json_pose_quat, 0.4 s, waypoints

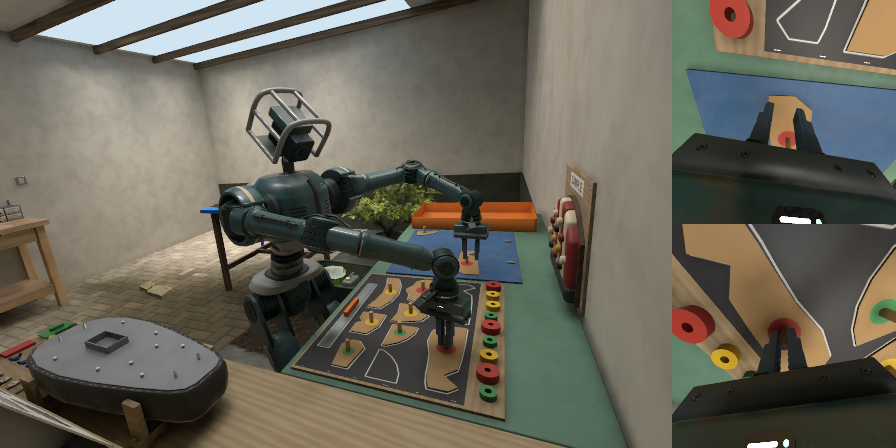R 600 -23 35, 0 -1 -100, -100 -5 0, 10. L 466 437 85, -1 0 -100, -98 -22 1, 29. Base. Camera 962 -719 559, -69 68 -25, 71 69 -10
{"right": {"position": [0.600, -0.023, 0.035], "rotation": [0.001, 0.723, -0.691, 0.004], "gripper": 0.010}, "left": {"position": [0.466, 0.437, 0.085], "rotation": [0.003, 0.781, -0.625, -0.001], "gripper": 0.029}, "base": [0.000, 0.000, 0.000]}

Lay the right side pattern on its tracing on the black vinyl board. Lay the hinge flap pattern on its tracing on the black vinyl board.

{"right": {"position": [0.599, -0.024, 0.032], "rotation": [0.002, 0.722, -0.692, 0.003], "gripper": 0.029}, "left": {"position": [0.466, 0.436, 0.085]}}
